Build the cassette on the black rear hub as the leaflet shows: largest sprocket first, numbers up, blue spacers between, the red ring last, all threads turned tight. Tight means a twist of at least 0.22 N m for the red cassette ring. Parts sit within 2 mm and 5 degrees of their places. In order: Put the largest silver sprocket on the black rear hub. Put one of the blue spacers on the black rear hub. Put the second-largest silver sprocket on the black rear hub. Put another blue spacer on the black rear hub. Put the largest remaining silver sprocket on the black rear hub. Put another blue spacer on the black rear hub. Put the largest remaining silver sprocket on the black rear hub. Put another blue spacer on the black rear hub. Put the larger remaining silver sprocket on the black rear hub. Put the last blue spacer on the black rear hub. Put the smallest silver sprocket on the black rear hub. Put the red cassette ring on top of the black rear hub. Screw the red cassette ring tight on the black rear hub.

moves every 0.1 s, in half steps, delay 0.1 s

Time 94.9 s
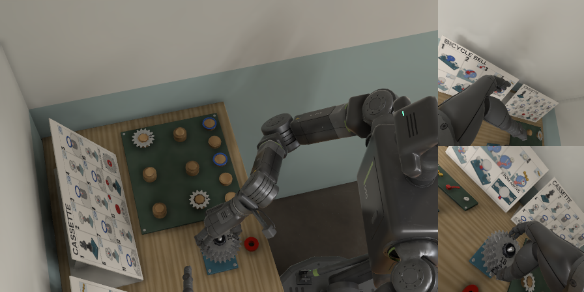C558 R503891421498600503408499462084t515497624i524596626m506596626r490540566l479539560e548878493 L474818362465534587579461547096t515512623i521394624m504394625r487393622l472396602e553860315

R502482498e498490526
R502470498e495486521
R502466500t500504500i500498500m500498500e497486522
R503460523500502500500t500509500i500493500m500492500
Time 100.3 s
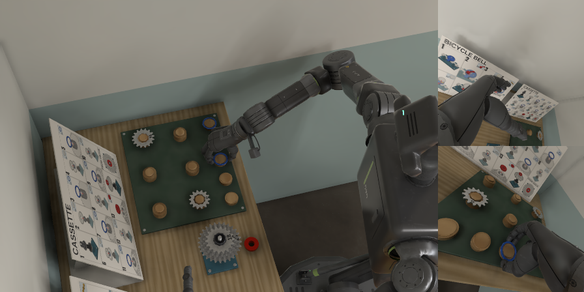C558 R504918499498600500400498495040t515518624i524573625m506573625r490541563l479540557e593867543 L474818362465534587579461547096t515512623i521394624m504394625r487393622l472396602e553860315

R501476494
R500462488
R500448474502498500500
R501442454502492498500
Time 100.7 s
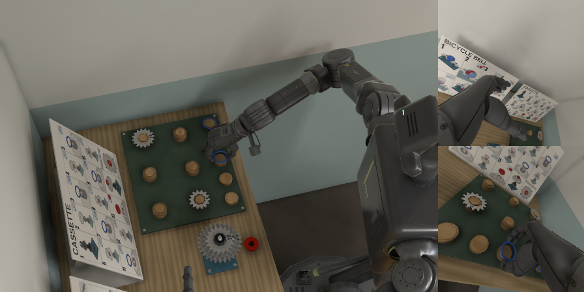C558 R504911497498600500400498495040t515518624i524573625m506573625r490541563l479540557e592866544 L474818362465534587579461547096t515512623i521394624m504394625r487393622l472396602e553860315

R501440429500486498500
R500442407500480500500
R499444391500474500500
R500446383500470500500
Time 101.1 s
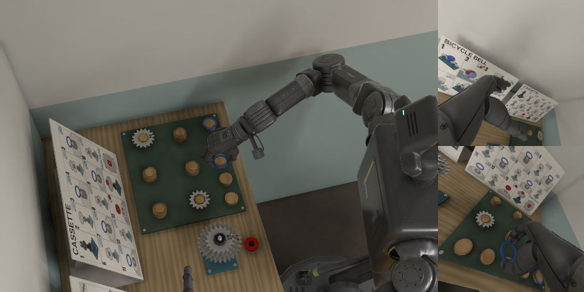C558 R504901485498600500401498485040t515518624i524573625m506573625r490541563l479540557e585868540 L474818362465534587579461547096t515512623i521394624m504394625r487393622l472396602e553860315

R498446382500468500500
R500446383500466500500
R498446380500466500500
R498450380500466500500
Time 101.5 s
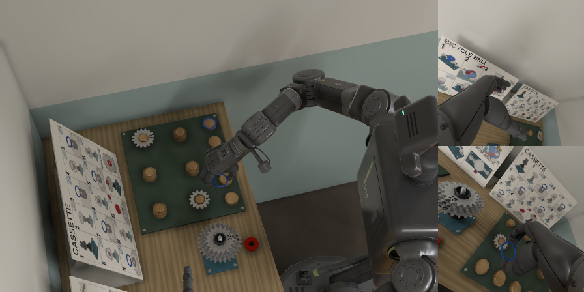C558 R503890463498600500406498465040t515518624i524573625m506573625r490541563l479540557e570872530 L474818362465534587579461547096t515512623i521394624m504394625r487393622l472396602e553860315

R498458378500470500500
R499468376500472500500
R501480377500478500500
R500494383500484500500
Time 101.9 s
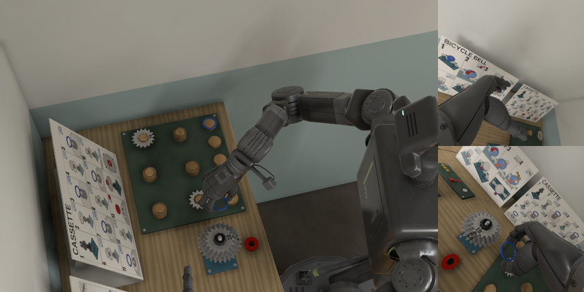C558 R503882438498600500416499446040t515518624i524573625m506573625r490541563l479540557e551872510 L474818362465534587579461547096t515512623i521394624m504394625r487393622l472396602e553860315

R501510399
R500524419500496500500
R500532445
R501534468
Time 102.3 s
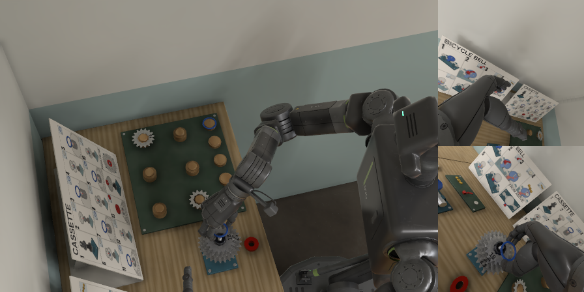C558 R503885422498600501418499443040t515518624i524573625m506573625r490541563l479540557e546874498 L474818362465534587579461547096t515512623i521394624m504394625r487393622l472396602e553860315

R502528486
hold
hold
hold
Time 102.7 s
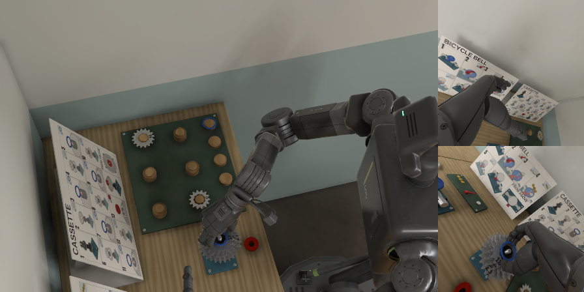C558 R503889421498600500418499443040t515518624i524573625m506573625r490541563l479540557e547876497 L474818362465534588579461547096t515512623i521394624m504394625r487393622l472396602e553860315

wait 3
R502502500
hold
hold
R501500496
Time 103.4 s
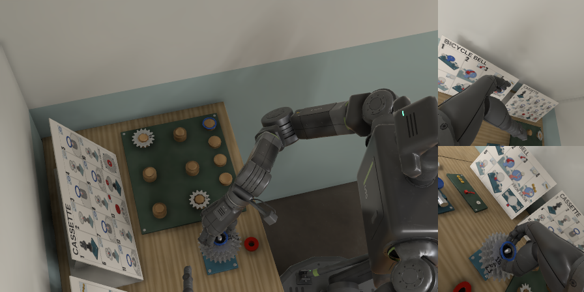C558 R503889421498600500418499443040t515518624i524573625m506573625r490541563l479540557e548876497 L474818362465534587579461547096t515512623i521394624m504394625r487393622l472396602e553860315

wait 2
R503504496502500498500
R503504494505500497500
R503504494
hold
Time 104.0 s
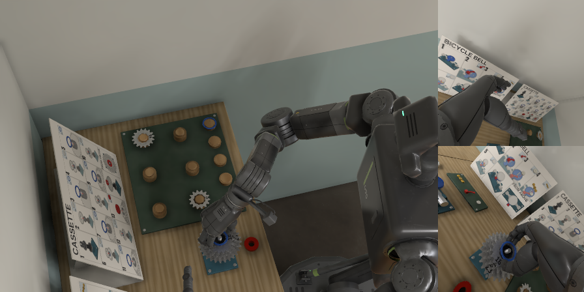C558 R503889421500600502418501443040t515518624i524573625m506573625r490541563l479540557e547875496 L474818362465534587579461547096t515512623i521394624m504394625r487393622l472396602e553860315

R502504498
hold
hold
hold
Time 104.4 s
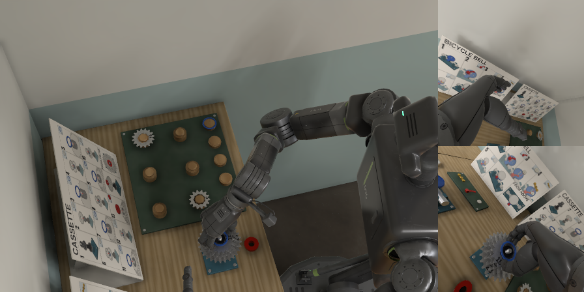C558 R503889421500600502418501443040t515518624i524573625m506573625r490541563l479540557e547875496 L474818362465534587579461547096t515512623i521394624m504394625r487393622l472396602e553860315

hold
Rm500499500
Rt500501500i500499500
Rt500499500i500501500m500501500
Rt500498500i500502500m500501500
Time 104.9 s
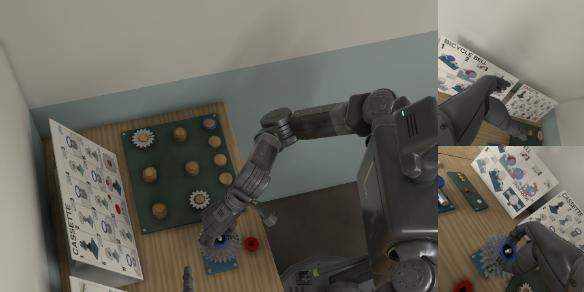C558 R503889421500600502418501443041t515517624i524573625m506573625r490541563l479540557e547875496 L474818362465534587579461547096t515512623i521394624m504394625r487393622l472396602e553860315

Rt500498500i500503500m500502500
Rt500497500i500503500m500503500
Rt500497500i500505500m500506500r500500501l500500501
Rt500498500r500500502
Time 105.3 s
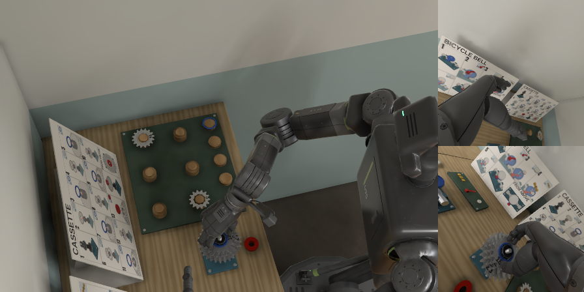C558 R503889421500600502418501443047t515515624i524576625m506576625r490541563l479540557e547875496 L474818362465534587579461547096t515512623i521394624m504394625r487393622l472396602e553860315

Rl500499502
Rr500500502l500499502
Ri500501500
Rr500499501
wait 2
R500486498
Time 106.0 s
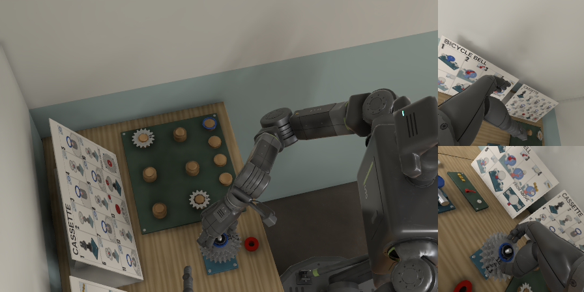C558 R503889421500600502418501443052t515513624i524580625m506580625r490540566l478539559e547875496 L474818362465534587579461547096t515512623i521394624m504394625r487393622l472396602e553860315

R498470502t500498500i500503500m500503500
R487456518t500492500i500508500m500508500
R476458541500502500500t500487500i500512500m500512500
R459472571500504500500m500510500
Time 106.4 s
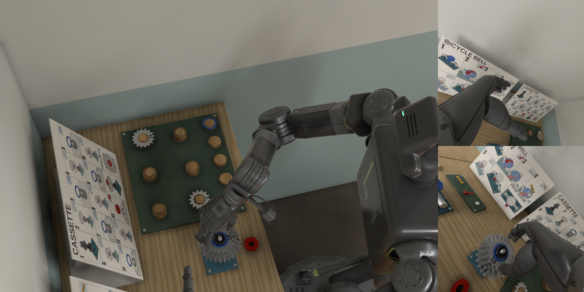C558 R500882424500600502418501443067t515506624i524588625m506588626r490540566l478539559e545872498 L474818362465534588579461547096t515512623i521394624m504394625r487393622l472396602e553860315

R448488587500506500500
R440504598500508500500
R440512598498510502500
R440520598498512502500
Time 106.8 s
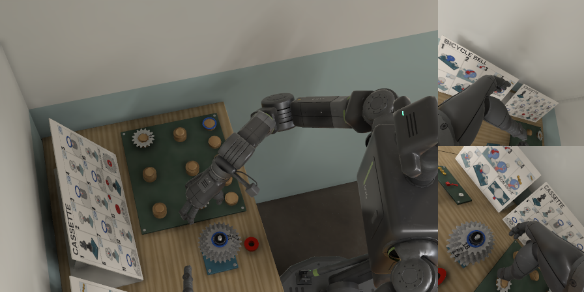C558 R491881440500600502416501446078t515500624i524593625m506593625r490540566l478539559e546869506 L474818362465534587579461547096t515512623i521394624m504394625r487393622l472396602e553860315

R441524596500512502500
R440526598500512500500
R441530596500512500500e534486556
R443532596500512500500
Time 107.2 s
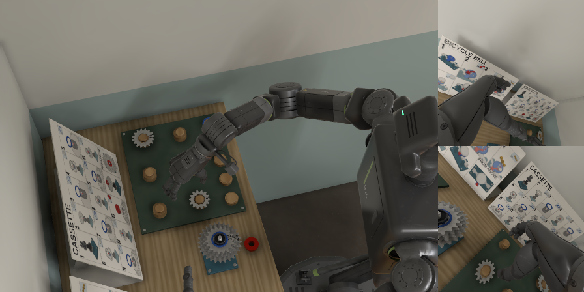C558 R478886461500600501411500454078t515500624i524593625m506593625r490540566l478539559e552868517 L474818362465534587579461547096t515512623i521394624m504394625r487393622l472396602e553860315

R443532596500512502500
R443532596500514502500
R443532596500514502500
R443532596500512502500
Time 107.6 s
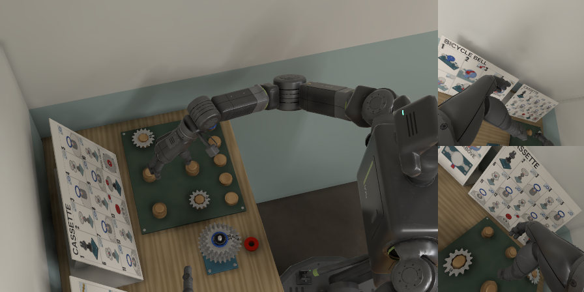C558 R468891477499600500408500460078t515500624i524593625m506593625r490540566l478539559e554866521 L474818362465534587579461547096t515512623i521394624m504394625r487393622l472396602e553860315

R443530596500510502500
R443530596500510500500
R443530594500510500500
R446528587500508502500
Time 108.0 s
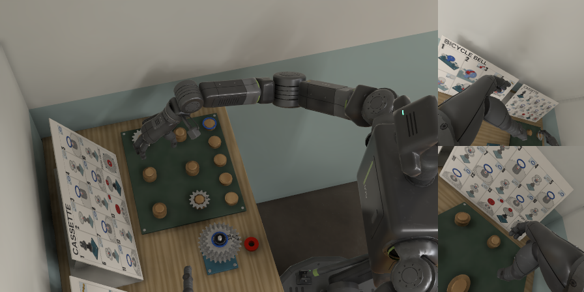C558 R455898498500600500406500467078t515500624i524593625m506593625r490540566l478539559e552863521 L474818362465534587579461547096t515512623i521394624m504394625r487393622l472396602e553860314

R452528578
R462526565
R470524552
R480520535
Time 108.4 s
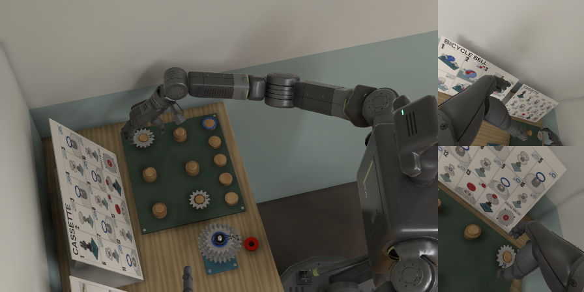C558 R446903512499600499405499469078t515500624i524593625m506593625r490540566l478539559e547859517 L474818362465534587579461547096t515512623i521394624m504394625r487393622l472396602e553860314

R488516523
R498510510
hold
hold
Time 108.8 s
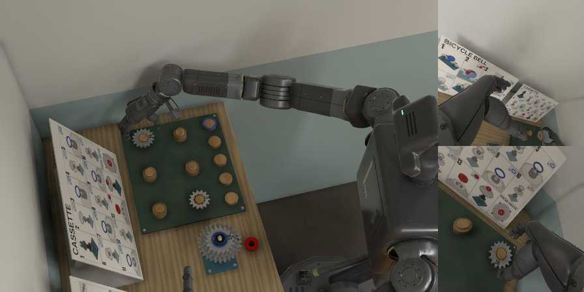C558 R444905515499600499405499469078t515500624i524593625m506593625r490540566l478539559e544857515 L474818362465534587579461547096t515512623i521394624m504394625r487393622l472396602e553860314

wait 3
R507498497
hold
hold
R507512495
R509528495
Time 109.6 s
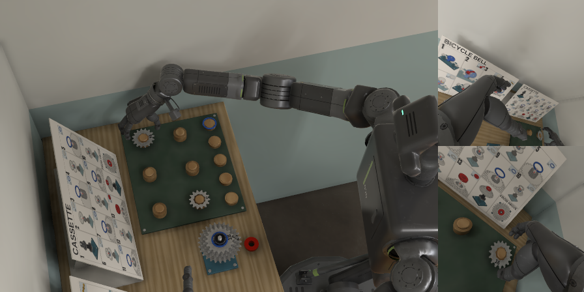C558 R444905516499600500405499469078t515500624i524593625m506593625r490540566l478539559e545857515 L474818362465534587579461547096t515512623i521394624m504394625r487393622l472396602e553860314

R509540495
R507540497
R507532497
R507524495
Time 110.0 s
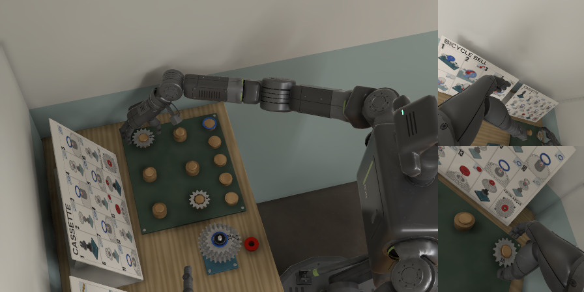C558 R444913515499600499405499469078t515500624i524593625m506593625r490540566l478539559e544860513 L474818362465534587579461547096t515512623i521394624m504394625r487393622l472396602e553860314

R507512495
hold
hold
Rt500504500i500496500m500497500
Rt500506500i500494500m500492500
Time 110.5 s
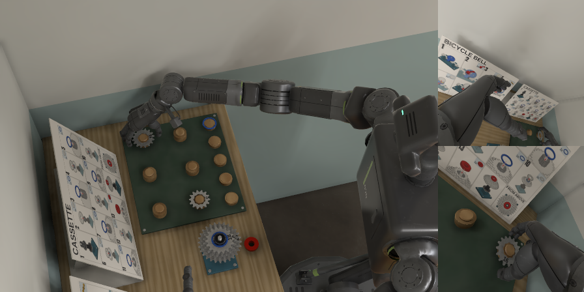C558 R444915515499600500405499469078t515500624i524593625m506593625r490540566l478539559e544860513 L474818362465534587579461547096t515512623i521394624m504394625r487393622l472396602e553860314

Rt500506500i500494500m500495500
Rt500506500i500494500m500495500
Rt500501500i500499500m500500499
Rt500503500i500498500m500499499r500500499l501500499
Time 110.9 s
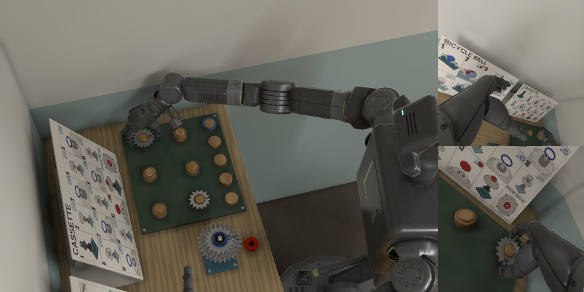C558 R444915515499600500405499469065t515506624i524586625m506587625r490540566l478539559e544860513 L474818362465534587579461547096t515512623i521394624m504394625r487393622l472396602e553860314

Rt500504500m500498500r500501498
Rl500500498
Ri499498500r500501498
hold
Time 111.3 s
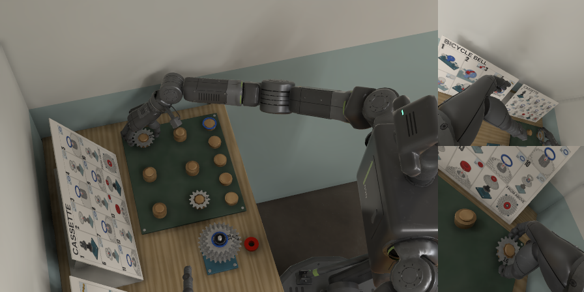C558 R444915515499600500405499469064t515507624i524586625m506587625r490541564l479539557e544860513 L474818362465534587579461547096t515512623i521394624m504394625r487393622l472396602e553860314

hold
R509490497
R509480497
R509466493
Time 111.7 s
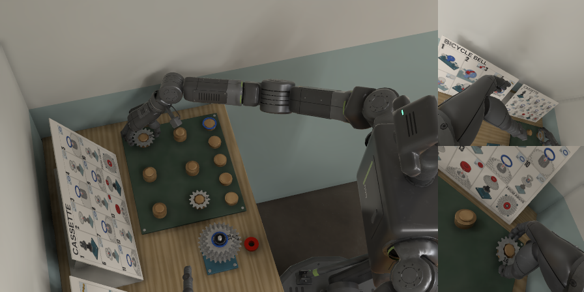C558 R444914515499600500405499469064t515507624i523586625m506586625r490541563l478539557e545860513 L474818362465534587579461547096t515512623i521394624m504394625r487393622l472396602e553860314

R510454485
R519446470
R532446452
R547452428
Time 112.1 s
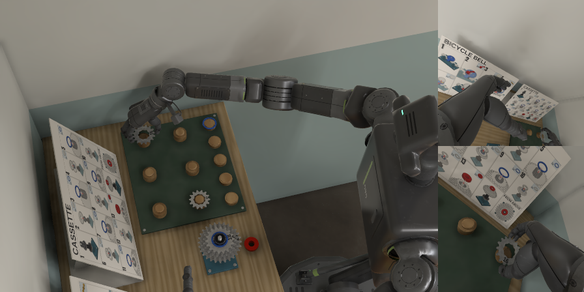C558 R446906512498600500405498469064t515507624i523586625m506586625r490541563l478539557e546860516 L474818362465534587579461547096t515512623i521394624m504394625r487393622l472396602e553860314

R556460411e537518534
R562466398
R562468396
R565468395
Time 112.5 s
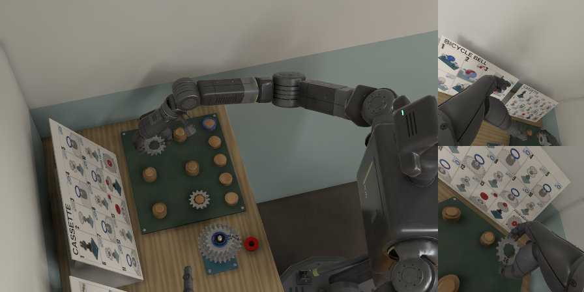C558 R458898494498600500405498469064t515507624i523586625m506586625r490541563l478539557e554865522 L474818362465534587579461547096t515512623i521394624m504394625r487393622l472396602e553860314

R565468395
R565468395
R563468394
R562468396
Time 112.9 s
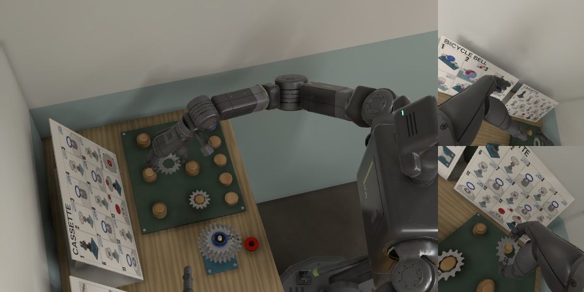C558 R468892478498600500405498469064t515507624i523586625m506586625r490541563l478539557e555867522 L474818362465534588579461547096t515512623i521394624m504394625r487393622l472396602e553860314

R563468394
R565468395
R562468396
R564472397
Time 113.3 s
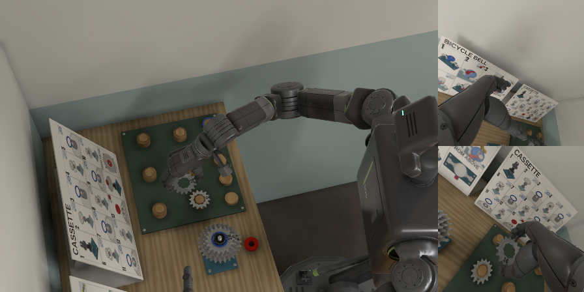C558 R481885456498600500405498469064t515507624i523586625m506586625r490541563l478539557e552870514 L474818362465534588579461547096t515512623i521394624m504394625r487393622l472396602e553860315

R563474394
R565484393
R565492395
R562500400
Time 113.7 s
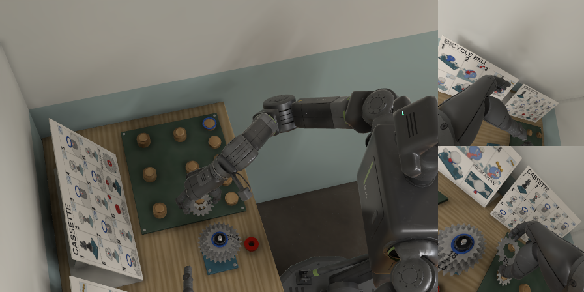C558 R493882437498600500405498469064t515507624i523586625m506586625r490541563l478539557e547872503 L474818362465534587579461547096t515512623i521394624m504394625r487393622l472396602e553860315

R554506409
R543518428
R535528445e511518492
R521534467e517516511
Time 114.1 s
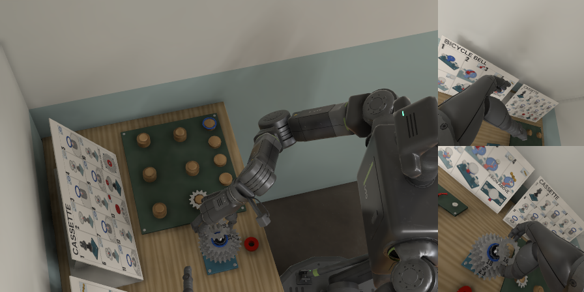C558 R502884423498600500405498469064t515507624i523586625m506586625r490541563l478539557e545875492 L474818362465534588579461547096t515512623i521394624m504394625r487393622l472396602e553860315

R511532481
R505522493
hold
hold
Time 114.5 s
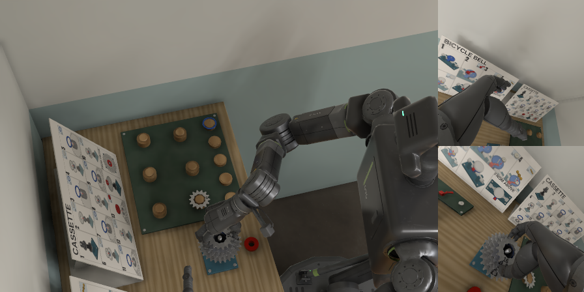C558 R503888421499600500405499469064t515507624i523586625m506586625r490541563l478539557e547877492 L474818362465534588579461547096t515512623i521394624m504394625r487393622l472396602e553860315

hold
hold
hold
R498502498
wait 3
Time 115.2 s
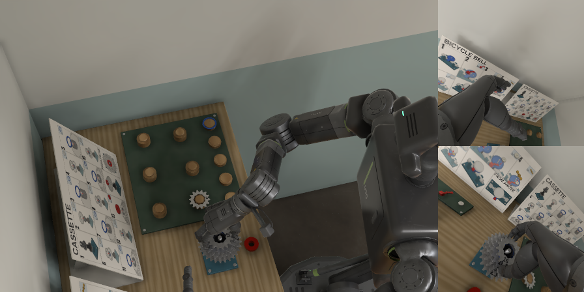C558 R503888421499600500405499469064t515507624i523586625m506586625r490541563l478539557e547877492 L474818362465534587579461547096t515512623i521394624m504394625r487393622l472396602e553860315

R503502496
R503504496
R505506495502500502500
R503508496
R503508496
hold
